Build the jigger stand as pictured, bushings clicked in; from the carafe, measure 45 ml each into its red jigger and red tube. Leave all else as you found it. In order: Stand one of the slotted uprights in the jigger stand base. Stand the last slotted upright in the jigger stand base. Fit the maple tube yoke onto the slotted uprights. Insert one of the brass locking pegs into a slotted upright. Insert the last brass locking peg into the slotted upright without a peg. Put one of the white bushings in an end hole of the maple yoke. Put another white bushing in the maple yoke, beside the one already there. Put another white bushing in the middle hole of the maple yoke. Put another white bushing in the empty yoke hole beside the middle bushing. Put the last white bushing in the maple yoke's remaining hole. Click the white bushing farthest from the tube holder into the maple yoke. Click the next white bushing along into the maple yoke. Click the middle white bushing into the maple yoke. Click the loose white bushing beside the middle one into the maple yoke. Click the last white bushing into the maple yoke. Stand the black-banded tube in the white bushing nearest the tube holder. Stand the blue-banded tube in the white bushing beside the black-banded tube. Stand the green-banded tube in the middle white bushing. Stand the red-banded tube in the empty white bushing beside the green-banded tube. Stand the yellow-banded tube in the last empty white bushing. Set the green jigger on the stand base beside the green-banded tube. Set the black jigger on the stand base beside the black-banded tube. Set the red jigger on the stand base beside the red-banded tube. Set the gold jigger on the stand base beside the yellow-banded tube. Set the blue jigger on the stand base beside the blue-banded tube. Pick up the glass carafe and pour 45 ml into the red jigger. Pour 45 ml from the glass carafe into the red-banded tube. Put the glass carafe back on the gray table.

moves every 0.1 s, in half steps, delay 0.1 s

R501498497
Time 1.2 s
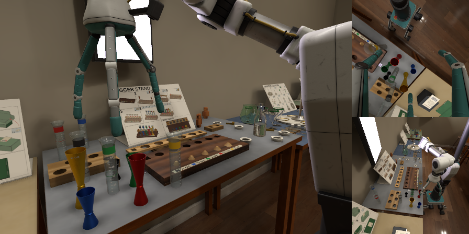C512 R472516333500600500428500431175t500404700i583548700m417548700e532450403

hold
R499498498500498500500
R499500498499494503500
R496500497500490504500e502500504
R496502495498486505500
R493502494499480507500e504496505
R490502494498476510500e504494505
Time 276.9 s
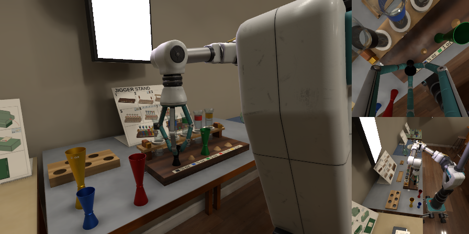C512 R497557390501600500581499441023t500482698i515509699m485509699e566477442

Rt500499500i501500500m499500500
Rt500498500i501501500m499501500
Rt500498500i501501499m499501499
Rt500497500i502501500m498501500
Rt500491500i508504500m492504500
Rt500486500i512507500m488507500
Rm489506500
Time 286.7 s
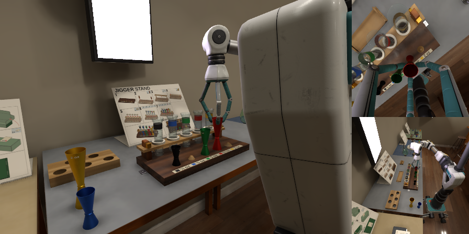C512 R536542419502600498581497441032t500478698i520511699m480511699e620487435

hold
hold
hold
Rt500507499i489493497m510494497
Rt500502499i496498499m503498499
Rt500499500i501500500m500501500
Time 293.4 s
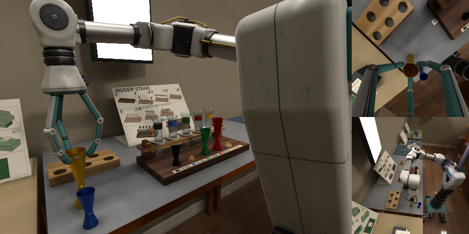C512 R438543352500600500581500441040t500474700i523513700m477513699e507470408

Rt500510497i487492496m512493496
Rt500514497i483490495m517490496
hold
R501494497
R504486500
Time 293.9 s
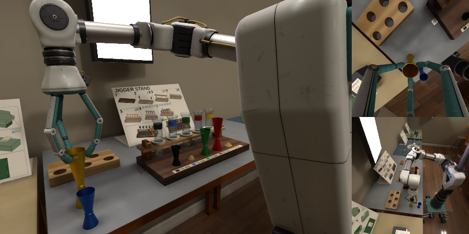C512 R438543352500600500581500441036t500476699i521512699m479512699e507470408

R517472508
R534460521
R558452539e554470545
R583448554
R600448568
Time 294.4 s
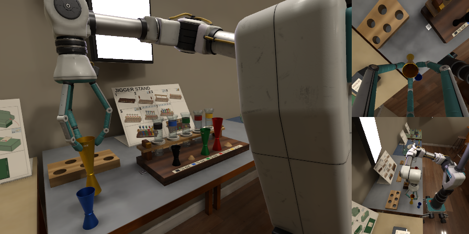C512 R446535358500600500581500441036t500476699i521512699m479512699e515465414

R613448575
R617450580
R619452579
R619452579
R618452577
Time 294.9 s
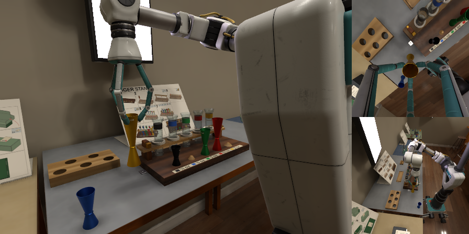C512 R472524375499600500581500441036t500476699i521512699m479512699e541462430

R616452578e633498543
R616452578
R617450580
R618452577m516492495
R616452578
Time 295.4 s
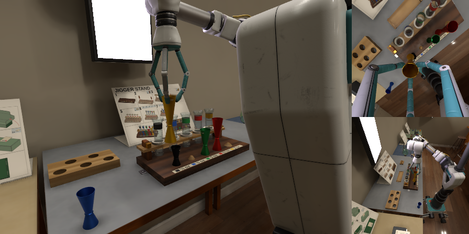C512 R498514394499600500581500441036t500476699i521512699m479512699e572463438

R618452577e640514500
R616450578e643508490
R618450577e643506479
R616450578e631512473
R616452576e620522472
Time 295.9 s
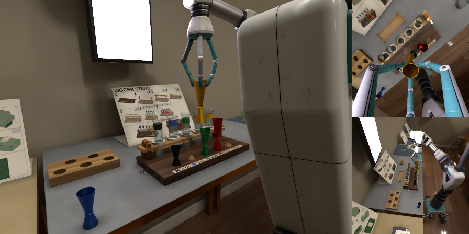C512 R524504412500600500581500441035t500476699i521512699m479513699e602465436

R609458572e612516465
R600468566e605502455
R589486557e599500451
R572518545e582522463
R551556533
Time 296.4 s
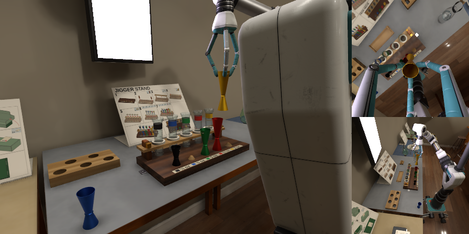C512 R545499426500600500581500441035t500476699i521512699m479513699e624467427

R529596519
R512618507
R504622498
R500606496
R500580496
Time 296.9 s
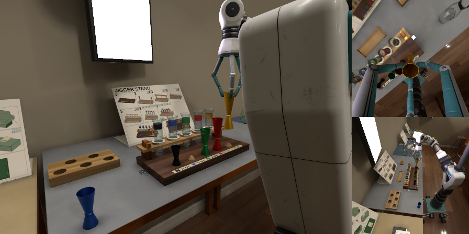C512 R549523429501600500581499441035t500476699i521512699m479513699e632480426

R500552496
R498528496
R498512496
hold
hold
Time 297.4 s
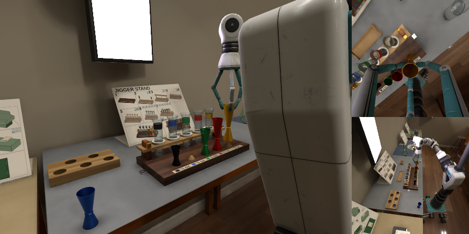C512 R549531429501600500581500441035t500476699i521512699m479513699e634484426

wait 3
Ri485492495m516491494
hold
hold
R501502497
R501506497498500501500
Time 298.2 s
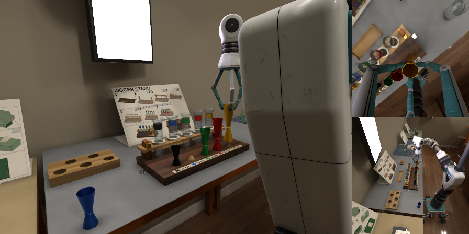C512 R549531429500600500581500441035t500476699i521512699m479512699e634484426

R500516496
R498520496
R498522496
R498518496
R500514496
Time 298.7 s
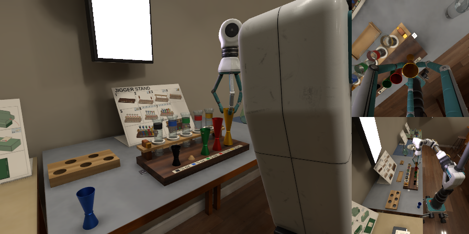C512 R549535429500600499581499441035t500476699i521512699m479512699e634486426

R501508497
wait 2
Rt500508498i488494497m512493496
Rt500503499i496498499m504498499
Rt500499500i501500500m500501500
Rt500499500i501500500m499501500
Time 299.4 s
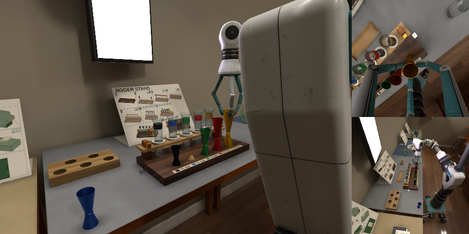C512 R549536429500600499581499441037t500475699i521513699m478513699e635486426

Rt500498500i502501500m499501500
Rt500497500i502501500m498501500
Rt500494500i505503500m495502500
Rt500494500i505503500m495502500
Ri504502500
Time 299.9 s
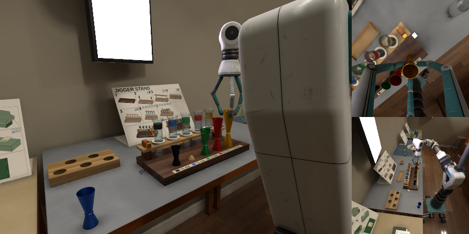C512 R549537429500600499581499441049t500469699i527516699m473516699e635486426

hold
R498496496
R498488496t500499501m499500501
R498474496
R500452496i501500500
R497436495500498500500e492478502
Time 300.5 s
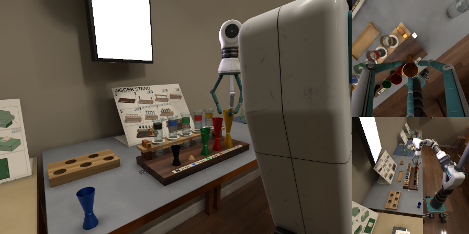C512 R549533429500600499581499441054t500466700i528516699m471516700e634485426

R486428484500496500500e486464504
R470434470500492500500e473452508
R447454448500488500500e458442513
R426480427500482500500
R408504408500476500500
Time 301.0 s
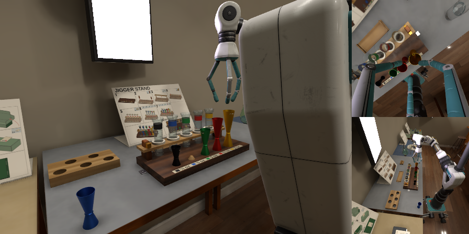C512 R541522422500600499585500447054t500466700i529516699m471516700e626473428

R397518398500474500500
R390524393501472502500e391430523
R389528391499472503500e377432516
R389528391499472503500e368438511
R389530391499472503500e357448506
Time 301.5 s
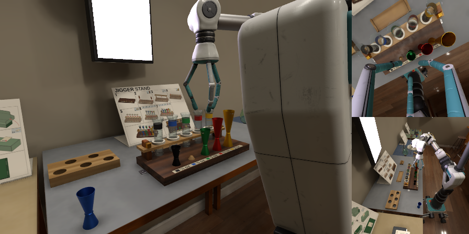C512 R518527400501600500594499466054t500466700i529516699m471516700e599456433

R389528391499472503500e351454498
R389528391499472503500e346462487
R389528391499472503500e344472479
R387528392499472503500e344482470
R388528394499472503500e346490460
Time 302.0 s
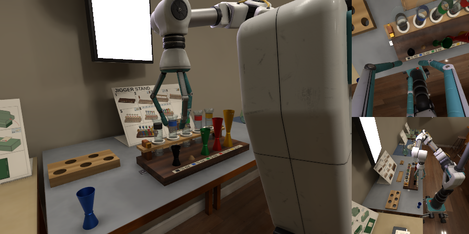C512 R494534376501600500599499487054t500466700i529516699m471516700e562446429

R390528393499472503500e351498451
R389528391499472503500e356506444
R389528391499472503500e361514435
R389528391499472503500e367522430
R392526394499472503500e376528426
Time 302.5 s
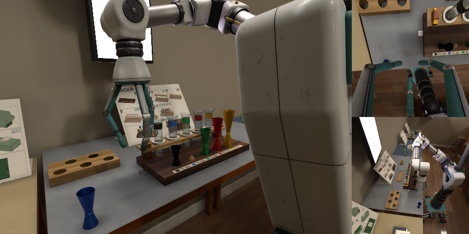C512 R469540353501600500600499508054t500466700i529516699m471516700e529447415

R403524402499474503500e392530427
R413522415499478503500e410530432
R434516436499484503500e437522446
R456510454499490503500
R477504475499494503500
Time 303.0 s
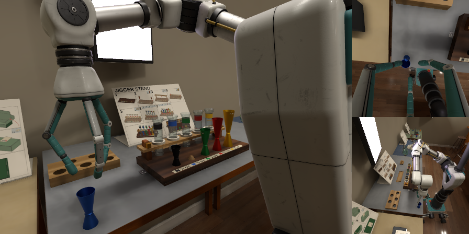C512 R451545336501600500597499523054t500466700i529516699m471516700e510452400

hold
hold
hold
hold
hold
hold
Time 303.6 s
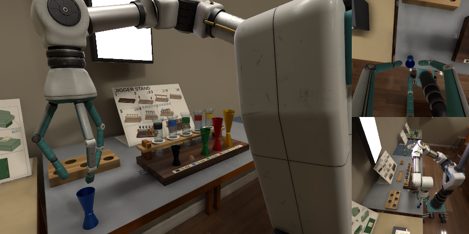C512 R450545335500600500597500525054t500466700i529516699m471516700e509452399

R501508497
R501518497
R500536496
R500550496
R500556496
R500554496
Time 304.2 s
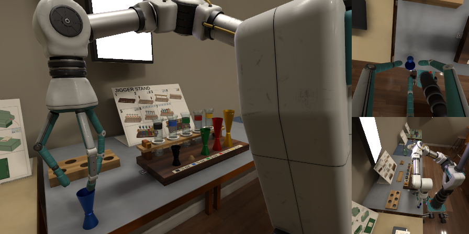C512 R450552335500600500597500525054t500466700i529516699m471516700e507456399

R499540498
R500524496
hold
R501502497
hold
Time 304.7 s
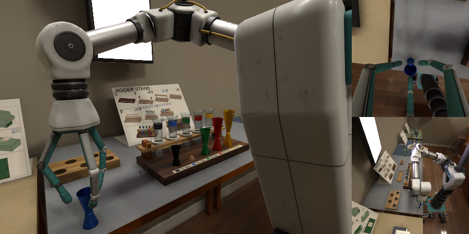C512 R450559335500600500597500525054t500466700i529516699m471516700e505459399

hold
hold
Rt500503500i498499501m503499500
Rt500509500i493496501m508496500
Rt500513500i490494500m511494500
Rt500513500i488494500m511494500
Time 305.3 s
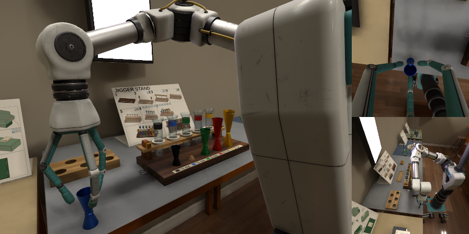C512 R450559335500600500597501525038t500475700i523513700m478513700e506459400

Rt500504499i495497499m505497499
Rt500507498i490494497m510494497
Rt500511496i485491494m515491494
Rt500513496i484491494m516491494
hold
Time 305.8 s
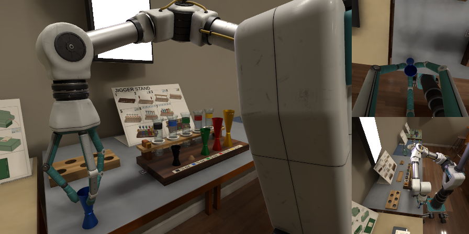C512 R450559335500600500597501525026t500481699i518510699m484510699e506459400

R502490499m514491495
R506480504t500511497
R519462517
R533450533
R552438555
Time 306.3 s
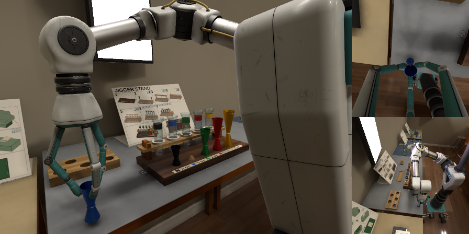C512 R453554338499600500597501525026t500482699i518510699m484510699e509456402

R569432571
R582428585e606462574
R587430590
R590432592
R591438594
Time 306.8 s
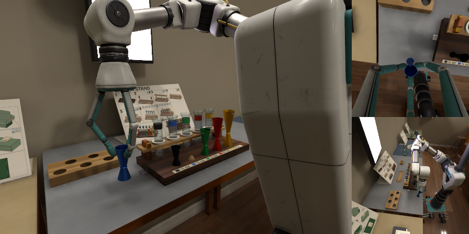C512 R469539356499600499597502524026t500482699i518510699m484510699e532448418

R592448596
R593460598e634506558
R594476600e637518555
R597488602e640528549
R597496602e645538544
